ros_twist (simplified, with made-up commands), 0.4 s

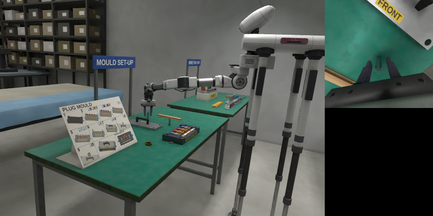R 903 -74 44, -1 0 -100, 81 59 -1, 40. Base. Camera 268 1665 523, 28 -94 -22, -95 -29 6

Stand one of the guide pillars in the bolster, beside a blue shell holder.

twist: {linear: {x: 0.000, y: 0.000, z: 0.001}, angular: {x: 0.00, y: 0.00, z: 0.00}}
gripper: {position: 0.000}
cmd_vel: {linear: {x: 0.000, y: 0.000}, angular: {z: 0.000}}
